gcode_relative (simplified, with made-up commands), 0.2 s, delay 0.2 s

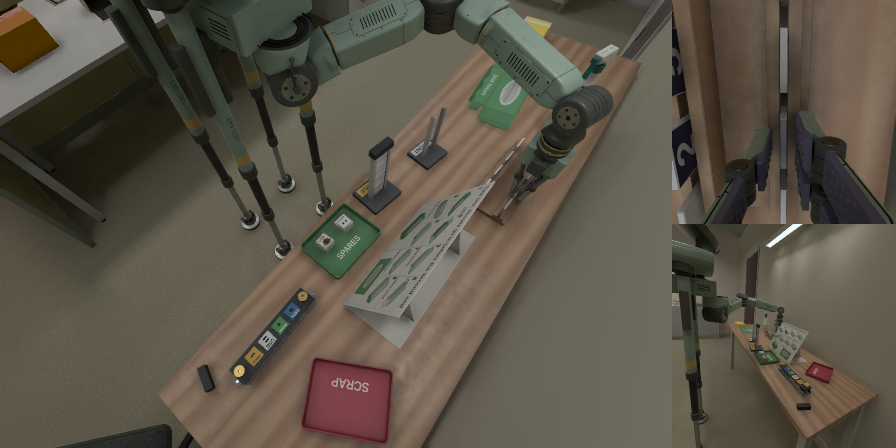R 783 195 53, 0 0 -100, 100 -5 0, 17. Base. Camera 745 -430 745, -33 34 -88, 78 63 -5

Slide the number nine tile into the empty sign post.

G91 G1 X0.0 Y0.0 Z0.0 A0.0 B0.0 C0.0 S0.3
